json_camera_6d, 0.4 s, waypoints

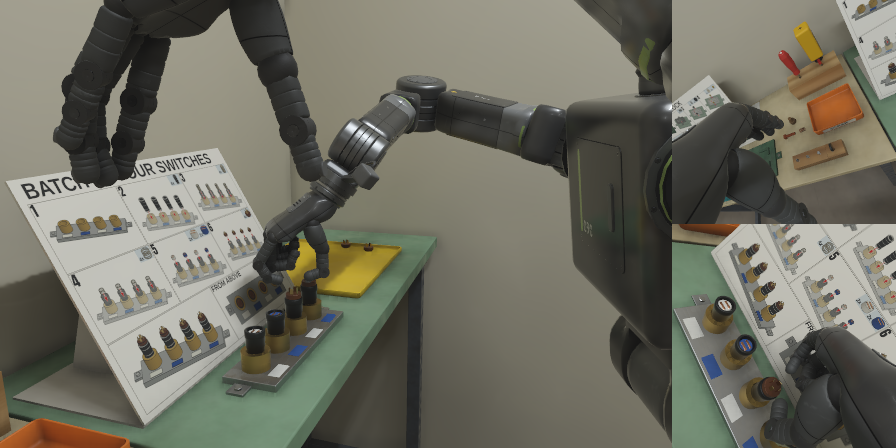R -63 90 800, 1 98 22, -97 6 -22, 17, tips 17 24 107, 17 70 108, 6 43 74, -10 40 65, -21 39 59. L -73 -37 313, 2 97 22, 99 1 -13, 96, tips 15 12 123, 21 -106 124, 4 -106 125, -13 -107 122, -28 -104 102. Base. Camera 343, -2 -98 -22
{"right": {"position": [-0.063, 0.090, 0.800], "rotation": [0.232, 0.212, -0.949, -0.973, 0.062, -0.224], "gripper": 0.017, "thumb": [0.017, 0.024, 0.107], "index": [0.017, 0.070, 0.108], "middle": [0.006, 0.043, 0.074], "ring": [-0.010, 0.040, 0.065], "little": [-0.021, 0.039, 0.059]}, "left": {"position": [-0.073, -0.037, 0.313], "rotation": [0.133, -0.224, 0.966, 0.991, 0.012, -0.134], "gripper": 0.096, "thumb": [0.015, 0.012, 0.123], "index": [0.021, -0.106, 0.124], "middle": [0.004, -0.106, 0.125], "ring": [-0.013, -0.107, 0.122], "little": [-0.028, -0.104, 0.102]}, "base": [0.000, 0.000, 0.000]}

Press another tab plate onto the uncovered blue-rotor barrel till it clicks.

{"right": {"position": [-0.022, 0.035, 0.928], "rotation": [0.125, 0.216, -0.968, -0.992, 0.045, -0.118], "gripper": 0.017, "thumb": [0.017, 0.024, 0.107], "index": [0.017, 0.070, 0.108], "middle": [0.006, 0.043, 0.074], "ring": [-0.010, 0.040, 0.065], "little": [-0.021, 0.039, 0.059]}, "left": {"position": [-0.073, -0.037, 0.314], "rotation": [0.133, -0.222, 0.966, 0.991, 0.012, -0.134], "gripper": 0.096, "thumb": [0.015, 0.012, 0.123], "index": [0.021, -0.106, 0.124], "middle": [0.004, -0.106, 0.125], "ring": [-0.013, -0.107, 0.122], "little": [-0.028, -0.104, 0.102]}, "base": [0.000, 0.000, 0.000]}
